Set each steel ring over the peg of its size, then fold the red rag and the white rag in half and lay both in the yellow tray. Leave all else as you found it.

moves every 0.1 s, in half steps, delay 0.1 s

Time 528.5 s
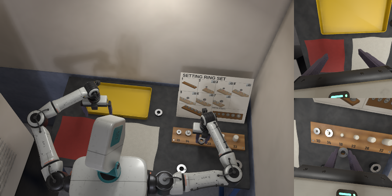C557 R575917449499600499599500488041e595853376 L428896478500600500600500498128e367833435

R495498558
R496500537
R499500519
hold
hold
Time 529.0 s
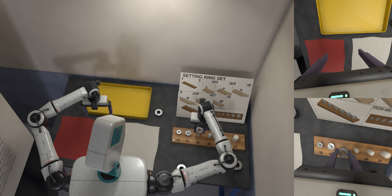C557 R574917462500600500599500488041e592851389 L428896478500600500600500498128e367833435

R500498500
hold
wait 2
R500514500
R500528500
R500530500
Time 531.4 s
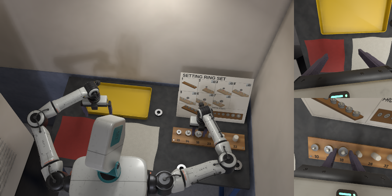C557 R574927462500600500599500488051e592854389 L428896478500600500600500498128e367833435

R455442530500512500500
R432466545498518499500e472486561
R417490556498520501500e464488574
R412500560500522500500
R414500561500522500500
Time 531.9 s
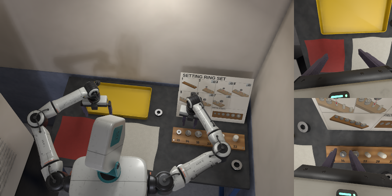C557 R557918474500600500596500473051e587851402 L428896478500600500600500499128e367833435

R412500560500522500500
R412502560502522499504
R412504560502522499500
R413506559502522501512
R417508558502522501500e424496559
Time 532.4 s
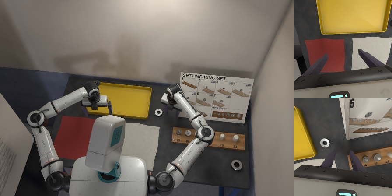C557 R532918490500600499588499453063e570851423 L428896478500600500600500498128e367833435

R422510555502520499505
R438508544502516499500
R458508527500510500500
R481504514502504501500
R495502504502502501500
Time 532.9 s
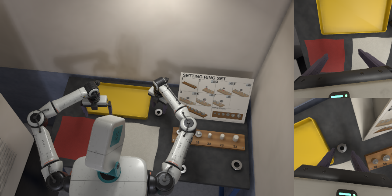C557 R516920501501600499580499440068e550852435 L428896478500600500600500498128e367833435

hold
hold
hold
R500516500
R500534500
R501550502
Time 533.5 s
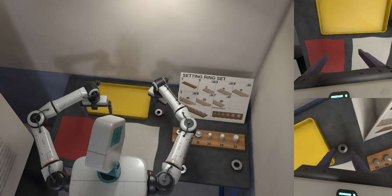C557 R515922502500600500580500439068e550853435 L428896478500600500600500498128e367833435

R501554502
R500546500
R500534500
R500518500
hold
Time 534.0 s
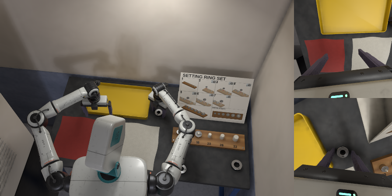C557 R515934502500600500580500440068e549859436 L428896478500600500600500498128e367833435

hold
R500500500500500500460
R500500500500500500460
R500500500500500500460
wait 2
R499500498500500500460
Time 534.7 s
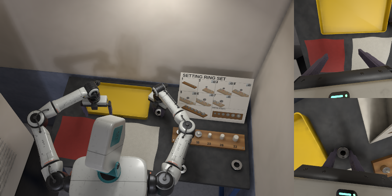C557 R515935502500600500580500440047e549859436 L428896478500600500600500498128e367833435

R500496500500500500490
R500480500500500500490
R502456499500498500490
R510432493e519462492
R524420484500496500500
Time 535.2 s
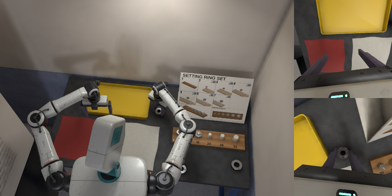C557 R515928502500600500580500440047e550857435 L428896478500600500600500498128e367833435

R552438472500490500500
R575468459500484500500
R586488451498482501500
R587496451498482501500
R587498451498482501500e566496441 Le500502500
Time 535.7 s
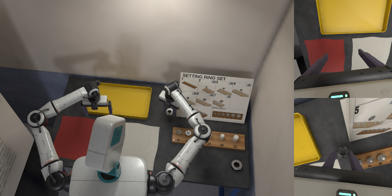C557 R531917493500600501586500449047e566851426 L428896478500600500600500498128e367833435

R589498450500482500500e559492440
R589498450499482498500
R587500449498484499500
R587498451498484501500
R587498451500482500500
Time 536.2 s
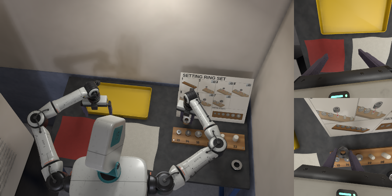C557 R558917478500600500594500466047e582851409 L428896478500600500600500498128e367833435

R587498451500482500500
R587500451499482498500
R586500451499484498500
R578498455498486499500
R559498466498488501500e510496466
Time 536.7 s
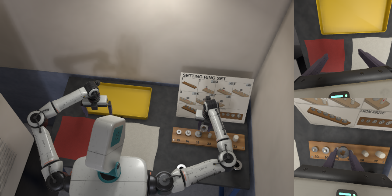C557 R583917464500600500598500483047e592852391 L428896478500600500600500498128e367833435

R539498478500492500500e507494475
R520498490
hold
hold
hold
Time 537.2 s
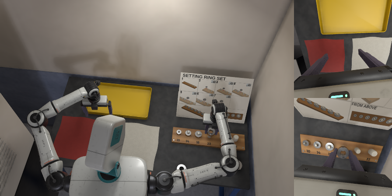C557 R590917460500600500599500488047e593852385 L428896478500600500600500498128e367833435

hold
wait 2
R500514500
R501526502
R501528502
R500524500
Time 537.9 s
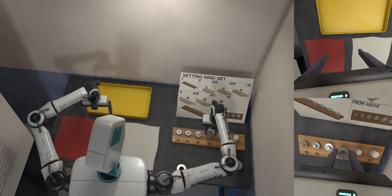C557 R590921461500600500599500487047e593852385 L428896478500600500600500498128e367833435

R500526500
R500528500
R500528500
R500524500
R500514500
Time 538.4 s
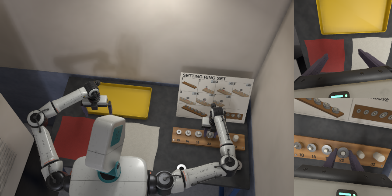C557 R590929461500600500599500487047e593854386 L428896478500600500600500498128e367833435

hold
hold
R500500500500500500510
hold
hold
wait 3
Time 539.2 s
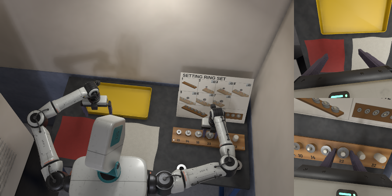C557 R590930461500600500599500487057e593854386 L428896478500600500600500498128e367833435

R499488498
R500468500
R489450493
R470440478500500500503
R451450461500500500506
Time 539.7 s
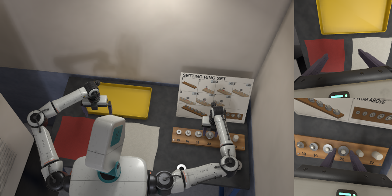C557 R590925460500600500599500487057e594853385 L428896478500600500600500498128e367833435

R433476445
R422496436498500501503
R419502432
R417502433499500502503
R417502433
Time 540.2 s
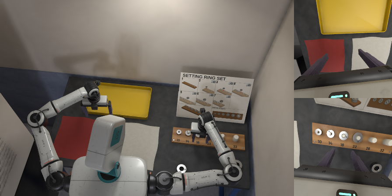C557 R571917445501600501599499488067e596852374 L428896478500600500600500498128e367833435

R420502434499500502503
R423500438
R434500447
R451502461
R470502478
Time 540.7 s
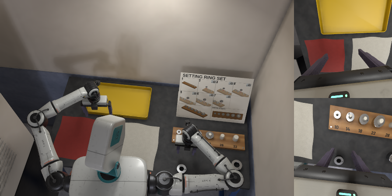C557 R550917428501600501599500487073e596852368 L428896478500600500600500498128e367833435

R487500491
hold
hold
hold
B495500500
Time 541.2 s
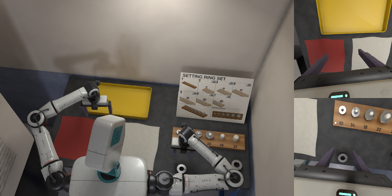C557 R546917425500600500599500487073e596852368 L428896478500600500600500498128e367833435

B483500500
B470500500
B464500500
B469500500
B484500500
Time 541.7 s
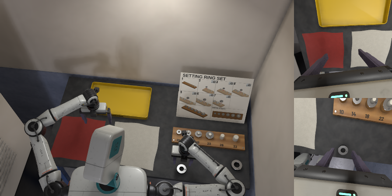C557 R546917411500600500599500488073e596852357 L428896464500600500600500498128e367833424

hold
hold
hold
hold
hold
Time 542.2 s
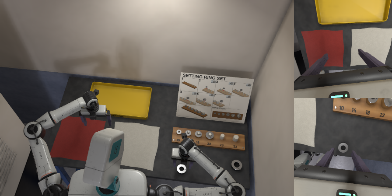C557 R546917409500600500599500488073e596852353 L428896463500600500600500498128e367833420

hold
R500520500
R500542500
R500558500
R501564502
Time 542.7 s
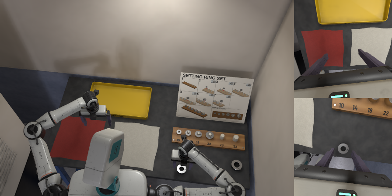C557 R546924409500600500599500488073e596852353 L428896463500600500600500498128e367833420

R500556500
R500542500
R500522500
hold
hold
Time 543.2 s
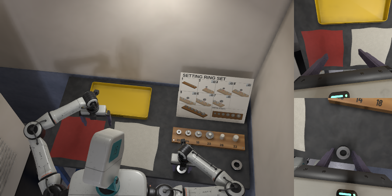C557 R546935409500600500599500488073e596854355 L428896463500600500600500498128e367833420

R502498499500500500460
R502500499500500500460
R500500500499500498460
R500500500499500498460
R500500500500500500490
R500500500500500500490
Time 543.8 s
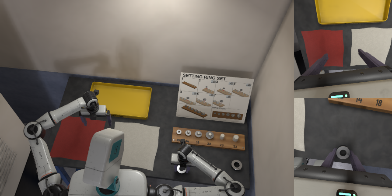C557 R546935409500600500599500488054e596854355 L428896463500600500600500498128e367833420

R500496500500500500490
R500478500
R501452502
R512430511
R528420523
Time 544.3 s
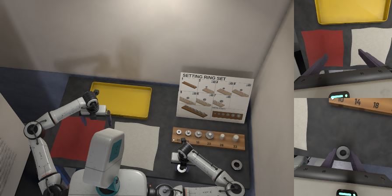C557 R546932409500600500599500488054e596853354 L428896463500600500600500498128e367833420

R552442541
R571472556
R582490563
R584496564
R584498564
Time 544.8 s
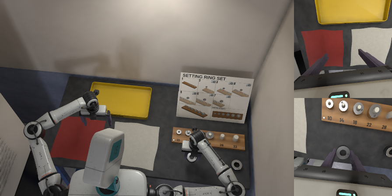C557 R562917422499600499599501488054e596852355 L428896463500600500600500498128e367833420

R584500564
R585500566
R585498566e494498548
R584498564e490498551
R584500564e486500558
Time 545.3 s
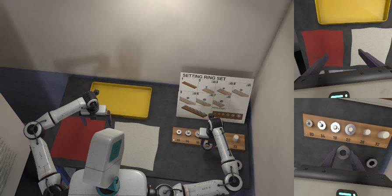C557 R585917440499600499599501488054e594853366 L428896463500600500600500498128e367832420

R582500563e480502565
R577498560e476498566
R560498547
R541498532
R522498516
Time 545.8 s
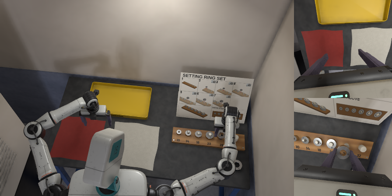C557 R606917456499600499599501488054e588853383 L428896463500600500600500498128e367833420

hold
hold
hold
hold
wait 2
R500512500
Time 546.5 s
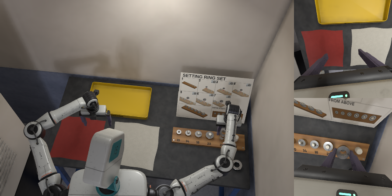C557 R608917458500600500599500488054e587853386 L428896463500600500600500498128e367833420

R499524498
R500526500
R500524500
R500526500
R500528500
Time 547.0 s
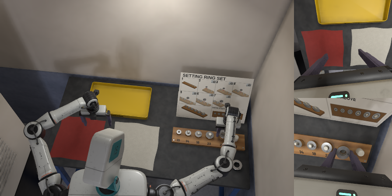C557 R609923458500600500599500488054e587855386 L428896463500600500600500498128e367833420

R500528500
R499524498
R498512499
hold
R500498500
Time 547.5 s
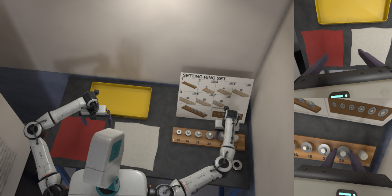C557 R608930458500600500599500488054e587858386 L428896463500600500600500498128e367833420

hold
hold
R500500500500500500510
hold
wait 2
R500496500
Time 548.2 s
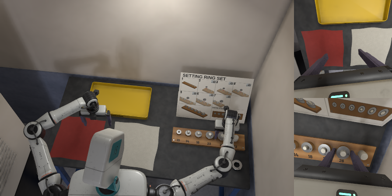C557 R608930458500600500599500488064e587858386 L428896463500600500600500498128e367833420

R500478500
R501458498500502500500
R505444488502508499500
R510442476503516497500
R514462462503526497500
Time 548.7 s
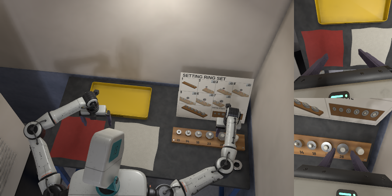C557 R609922457500600501599500485064e588855384 L428896463500600500600500498128e367833420

R516488456504532499500
R517500453506534498500
R517502453506534498500
R517500453506534498500
R517500453505534496500
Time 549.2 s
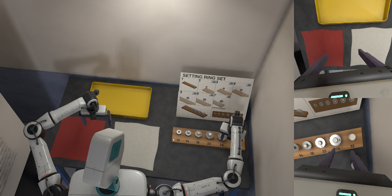C557 R613917445504600505590498456064e594854368 L428896463500600500600500498128e367833420

R517500453505532496500
R519500452506532498500
R519500452506534498500
R517502453505534496506
R517504453503534497500
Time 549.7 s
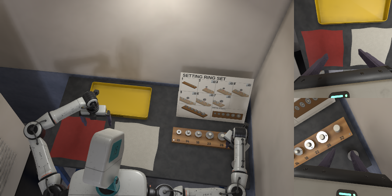C557 R619917430511599509569499427064e596852352 L428896463500600500600500498128e367833420

R519506452503534497513
R519508452503532497500e498500459
R516508456503528495517e497502461
R513506467503522495500e498498471
R508506479501516498500e499498484
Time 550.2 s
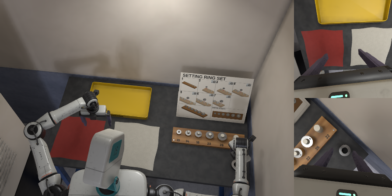C557 R624919419517598508546500411081e595851340 L428896463500600500600500498128e367833420

R503504491500508500500
hold
R499500498
hold
hold
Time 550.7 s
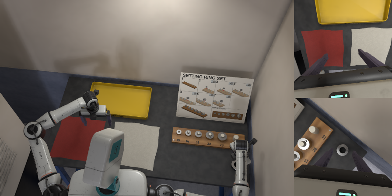C557 R625920416518598508539500408081e595851337 L428896463500600500600500498128e367833420

hold
R500516500
R500534500
R501548502
R501554502
R500546500
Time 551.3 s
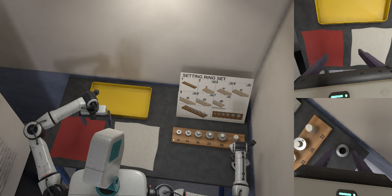C557 R625925416518598508539500408081e595851338 L428896463500600500600500498128e367833420

R500534500
R500518500
hold
hold
R500498500500500500460
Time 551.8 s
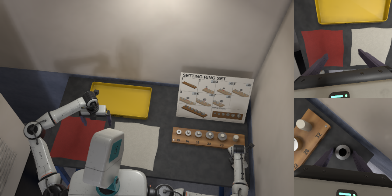C557 R625934416518598508539500408081e595851339 L428896463500600500600500498128e367833420

R500500500500500500460
R500500500500500500460
hold
R500500500500500500460
R500500500500500500490
R500496500500500500490
R500476500500500500490
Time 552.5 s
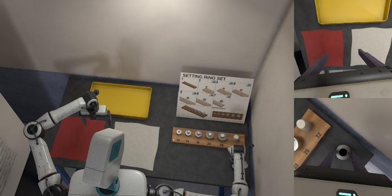C557 R625934416518598508539500408060e595851339 L428896463500600500600500498128e367833420

R501452502
R501428516500494500500
R503416537500486500500
R504440563500476500500
R507472586499468498500
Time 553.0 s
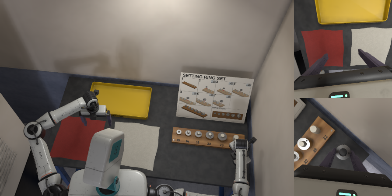C557 R625922418518598508542500409060e596851341 L428896463500600500600500498128e367833420

R509490598499466498500
R509496598502464499500
R509498593501464498500
R509498585503468497500e483500582 Le500500500
R506498567501476498500
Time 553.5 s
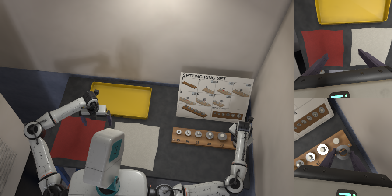C557 R627917445513598513571500429060e594854365 L428896463500600500600500498128e367833420

R506496546501484498500
R503496522501492498500
hold
R502498499502500499500
hold
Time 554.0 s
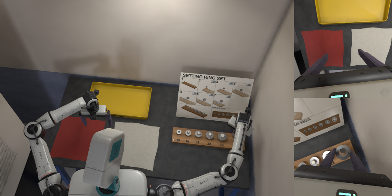C557 R628917456512598515580499440060e591853376 L428896463500600500600500498128e367833420

R500498500
hold
hold
R498510501
R498524501
R500528500
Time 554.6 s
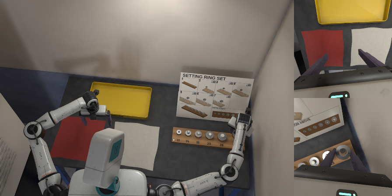C557 R628918456512598516580500439060e591854376 L428896463500600500600500498128e367833420

R500524500
R498524501
R498526501
R500528500
R499524498
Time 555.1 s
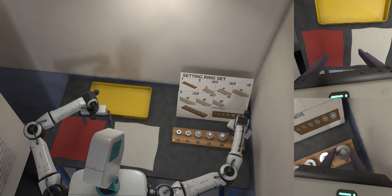C557 R628926456512598516580500439060e591856376 L428896463500600500600500498128e367833420

R499512498
hold
hold
R500500500500500500510
hold
hold
